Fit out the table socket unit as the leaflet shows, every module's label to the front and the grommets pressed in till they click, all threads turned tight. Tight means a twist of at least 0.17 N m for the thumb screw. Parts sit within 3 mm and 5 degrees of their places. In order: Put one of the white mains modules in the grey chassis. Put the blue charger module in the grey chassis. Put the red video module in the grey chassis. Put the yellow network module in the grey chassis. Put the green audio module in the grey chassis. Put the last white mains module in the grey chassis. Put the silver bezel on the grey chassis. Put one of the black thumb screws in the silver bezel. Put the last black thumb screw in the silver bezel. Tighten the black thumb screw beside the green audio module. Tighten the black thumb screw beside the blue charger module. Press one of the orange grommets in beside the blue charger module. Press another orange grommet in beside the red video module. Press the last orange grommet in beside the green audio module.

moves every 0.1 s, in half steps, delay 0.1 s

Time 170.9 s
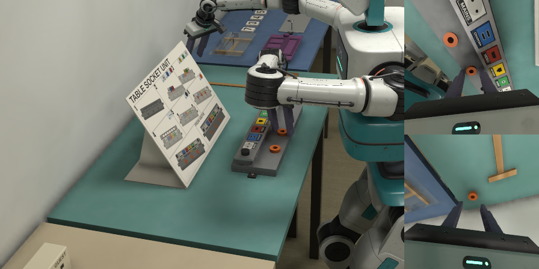C530 R472729801471590533425500433054e564664758 L544735660514597519421499561043e525656573

R500510500 L500484500
R501520498 L501466498498500499500
R503532499 L497448484
R503538499 L494438466497500501500
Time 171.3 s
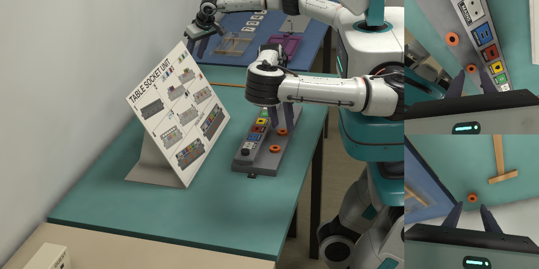C530 R472731801471590533426500433054e564665758 L544730659515597519421500561043e525654573

R501532498 L488446431497500503500
R501520498500498500460 L483464399494500504500
R500508500500498500460 L480480383494500504500
R500502500500500500460 L481488381492500503500e533492395
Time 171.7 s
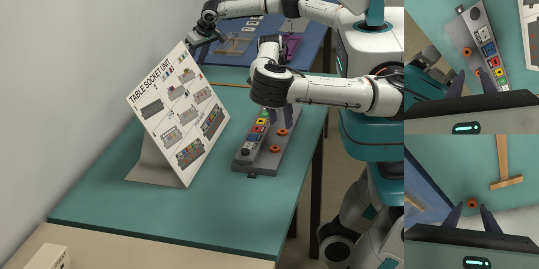C530 R473737801471590532426500433054e564667758 L541720642512598516421499561043e527648559

R500502500500500500460 L481494381492500503500e542494400
R500500500500500500490 L479494381492500503500
R500500500500500500490 L479494381492500503500
R500500500500500500490 L479496381490500505500
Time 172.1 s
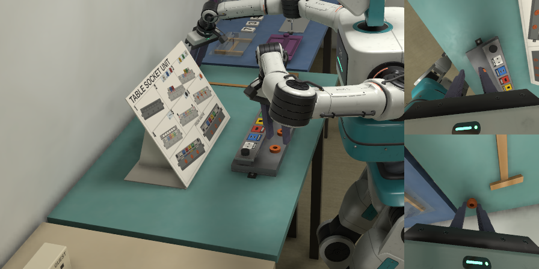C530 R473738801471590532426500433031e564667758 L537718616508599512421499561043e536648536

L478496378490502505500
L478494378492500505500e574514423
L480494379492500503500e578516429
L479496381492500503500e578518440
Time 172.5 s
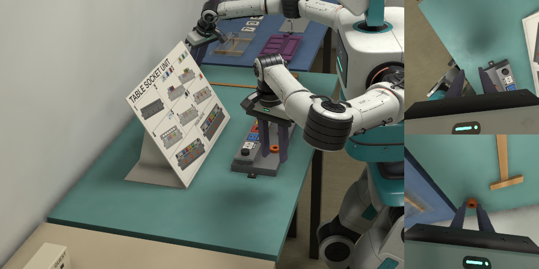C530 R473738801471590532426500433031e564667758 L532716590505600507421499561043e552651517

L478496385492500505500
L480496390492500505500
L482494406492500503500
L486496424493500502500
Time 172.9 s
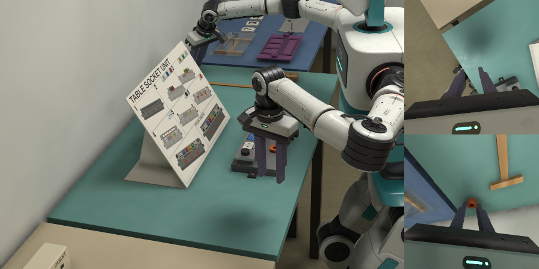C530 R473738801471590532426500433031e564667758 L527715566501600503421499561043e569656504

L490498447495500502500
L493500467
L497500484
hold
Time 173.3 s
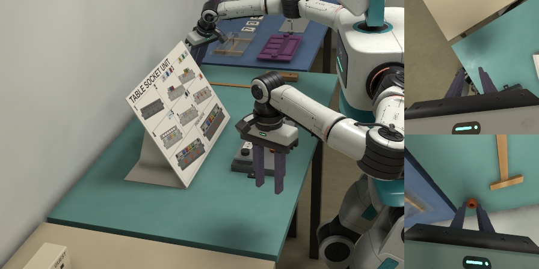C530 R473738801471590532426500433031e564667758 L526715556500600501421499561043e576659501

hold
L500500500498500499500
hold
R500498500
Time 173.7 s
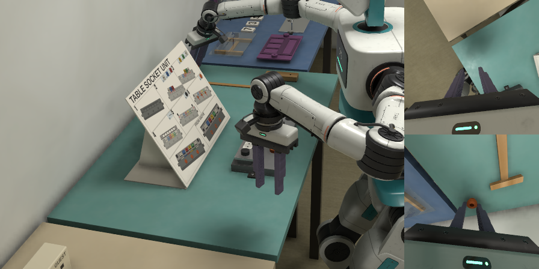C530 R473738801471590532426500433031e564667758 L526715556500600500421500561043e576659501

R500486500
R501468498
R505442491500494500500
R512424479500486500500
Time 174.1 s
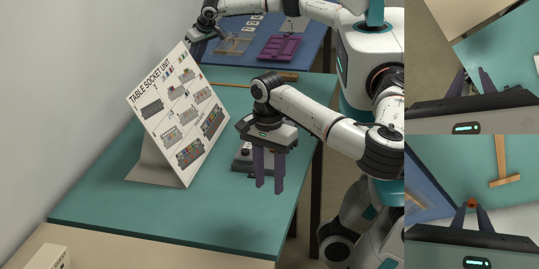C530 R473733800470590532426500432031e565666759 L526715556500600500421500561043e576659501

R529426451500466500500
R545440425500448500500
R556462408498436499500
R563484396499430497500
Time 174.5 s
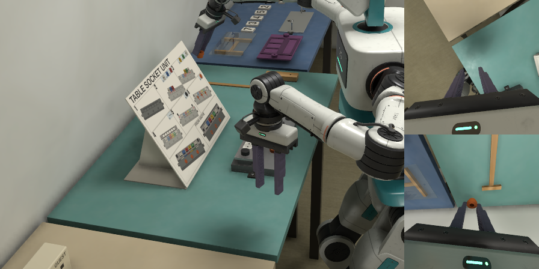C530 R480718788461589523449500414031e578662766 L526715556500600500421500561043e575659501

R566498388499426497500
R569500387496424499500
R570502388497424497500
R570504390499424497500
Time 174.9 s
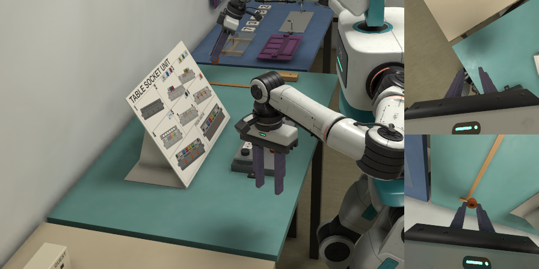C530 R494716764456590500502501400031e597664771 L526715556500600500421500561043e575659501

R570504388499424497500
R572502388498426499500
R576502390498426499500
R576502390497424497500
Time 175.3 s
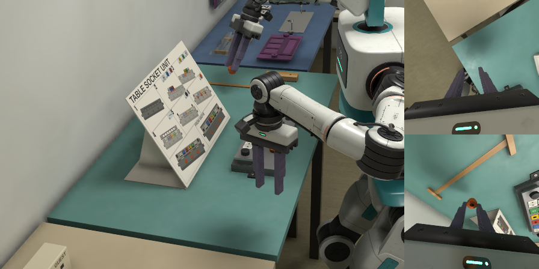C530 R510717740462590477554502416031e607666772 L526715556500600500421500561043e575659501

R575502392497424497500
R577502392499424497500
R579500393498424499500
R578500395498426499500
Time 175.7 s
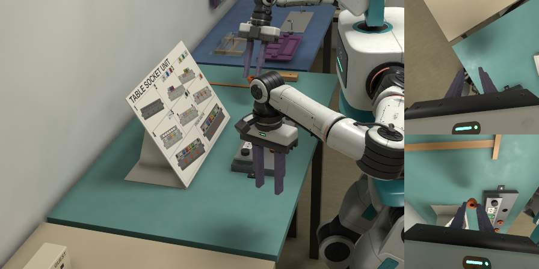C530 R526717717481590461591501459031e608666772 L526715556500600500421500561043e575659501

R578504397499426497500e455488496
R576506401499426497500e442482495 Le502494501
R570512411498434499500
R559522424498444499500
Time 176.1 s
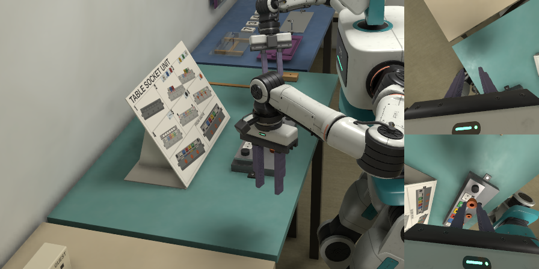C530 R543718695505590457599500513031e599664771 L526715556500600500421500561043e576658501

R541532447498462499500
R523536472500478500500
R509532488
R501526496500498500500
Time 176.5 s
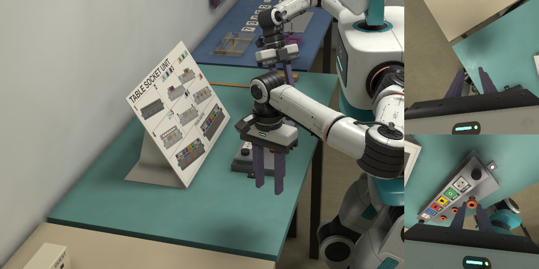C530 R551725685516590460593500538031e589663769 L526715556500600500421500561043e576658501

R500518500
R499512502
R499508502
hold
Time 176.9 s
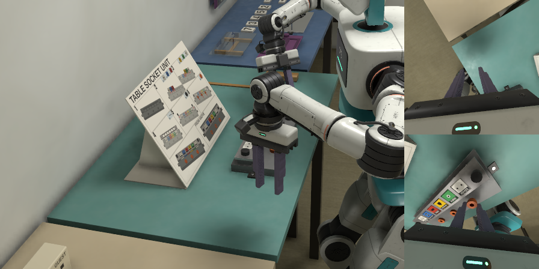C530 R551728685517590460593500538031e588665769 L526715556500600500421500561043e576658501

hold
hold
hold
R504500491
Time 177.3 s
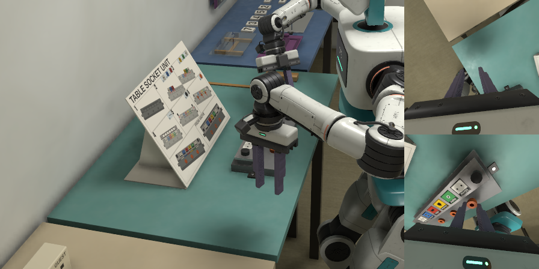C530 R551729685516590460593500538031e588665769 L526715556500600500421500561043e576658501

R507502481
R507506481
R506506485
R504508491
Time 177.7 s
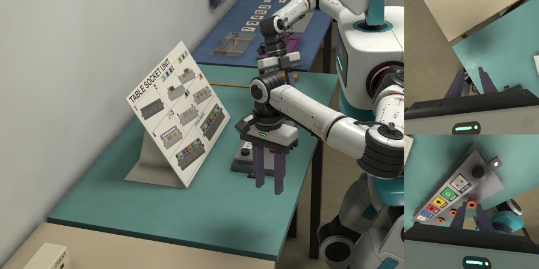C530 R552729682516590460593500538031e586665769 L526715556500600500421500561043e576658501

R501510498
R500510500
R500510500e501494498
R500510500
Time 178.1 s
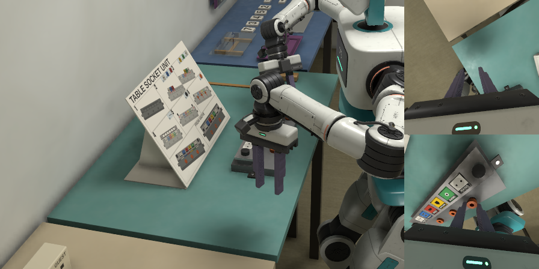C530 R552731681516590460593500538031e585665769 L526715556500600500421500561043e576658501

R500506500
R500504500
hold
hold
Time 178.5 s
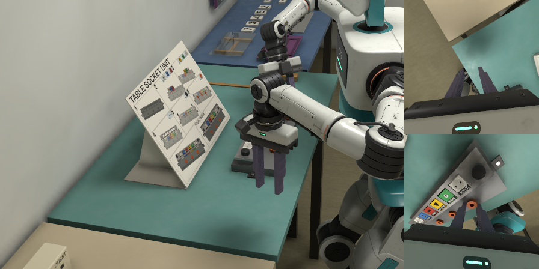C530 R552733681516590460593500538031e585665769 L526715556500600500421500561043e576659501

hold
R500504500
R500510500
R500514500
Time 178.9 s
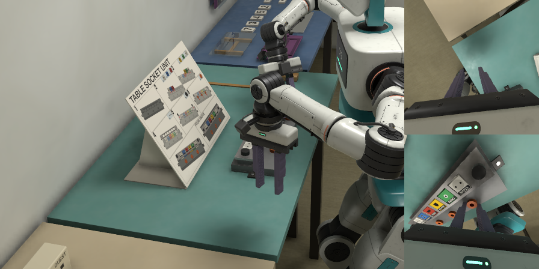C530 R552733681516590460593500538031e585665768 L526715556500600500421500561043e576659501

R500514500
R499518502
R499524502
R500528500
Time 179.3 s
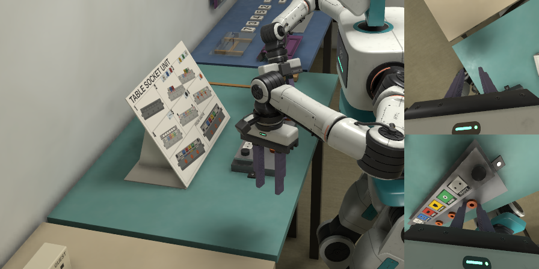C530 R552734681516590459593500538031e585665769 L526715556500600500421500561043e576659501

R500530500
hold
hold
R500518500
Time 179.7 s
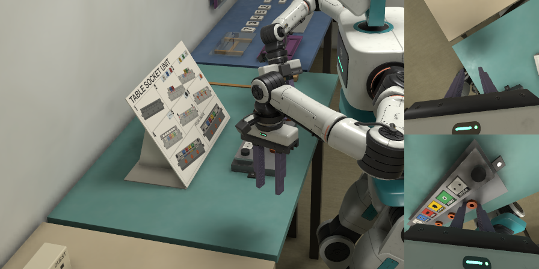C530 R552735681517590459593500538031e585665769 L526715556500600500421500561043e576659501

R500508500
R500502500
R500496500
R500494500
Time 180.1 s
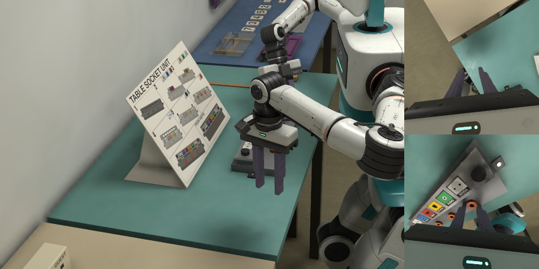C530 R552735681517590459593500538031e585666769 L526715556500600500421500561043e576659501

hold
L500500500
hold
hold
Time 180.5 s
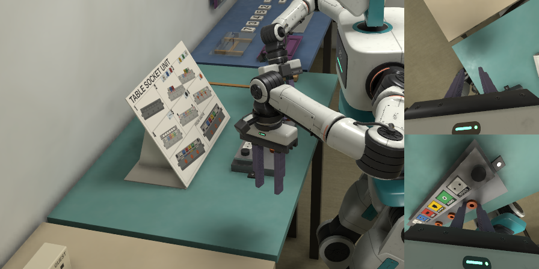C530 R552735681516590460593500538031e585665769 L525715556500600500421500561043e576659501

R500500500
hold
hold
hold
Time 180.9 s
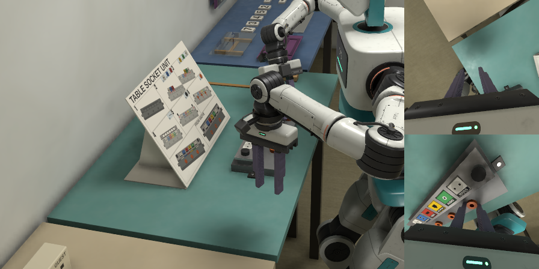C530 R552735681516590460593500538031e585665769 L526715556500600500421500561043e575659501

R500500500500500500512
hold
hold
hold
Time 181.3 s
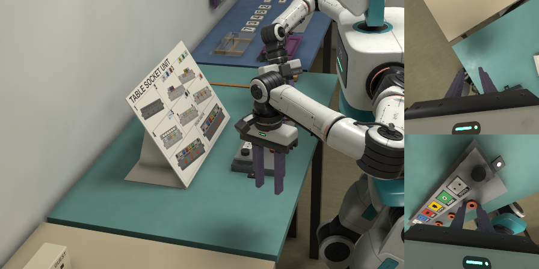C530 R552735681516590459593500538031e585665769 L526715556500600500421500561043e575659501

hold
hold
hold
hold
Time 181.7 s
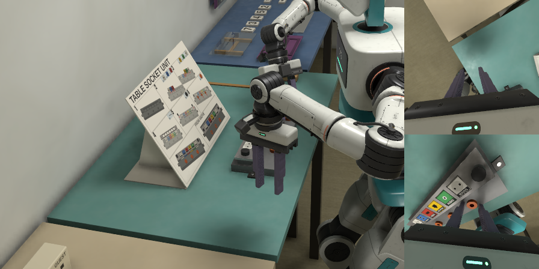C530 R552735681516590459593500538043e585665769 L526715556500600500421500561043e575659501

R500482500
R501460503500500500506
R508434514
R518416526500500500522
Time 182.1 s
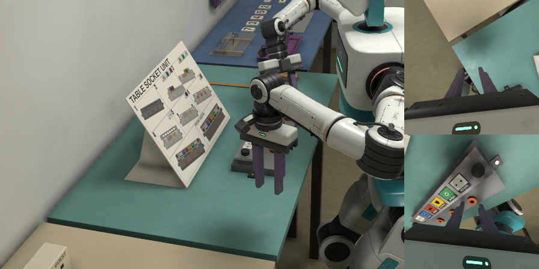C530 R552729681516590460593500538046e586665769 L526715556500600500421500561043e575659501

R535412550
R546418565501500498511
R546432565
R541448556501498498504
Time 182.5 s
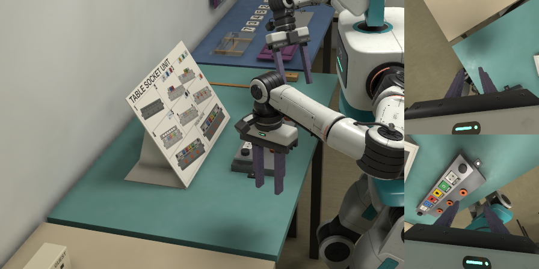C530 R560710692515590459593501537076e600663771 L526715556500600500421500561043e575659501

R527466540
R518480526
R508492512
hold
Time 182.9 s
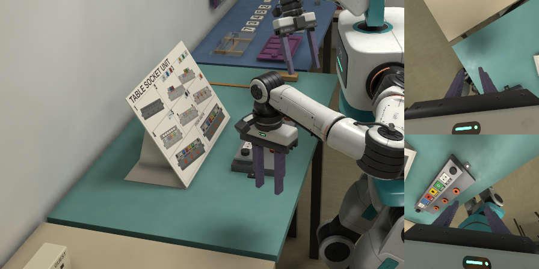C530 R566704700516590460593500538080e610666772 L526715556500600500421500561043e576659501

R500500500
hold
hold
hold
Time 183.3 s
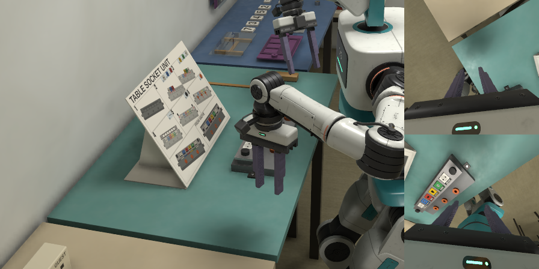C530 R566703700517590460593500538080e610666772 L526715556500600500421500561043e576659501

hold
hold
hold
hold
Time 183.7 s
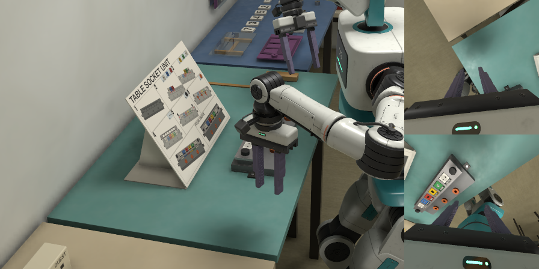C530 R566704700517590460593500538080e610666772 L526715556500600500421500561043e575659501

hold
hold
hold
hold
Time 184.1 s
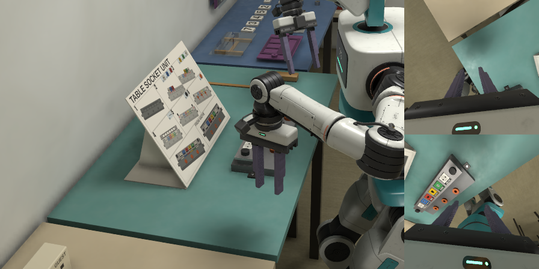C530 R566704700517590460593500538080e610666772 L526715556500600500421500561043e575659501

hold
hold
hold
hold
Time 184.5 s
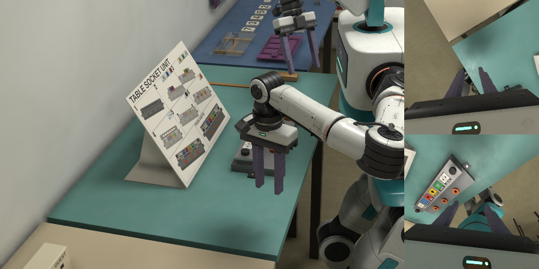C530 R566704700517590460593500538080e610666772 L526715556500600500421500561043e575659501

done
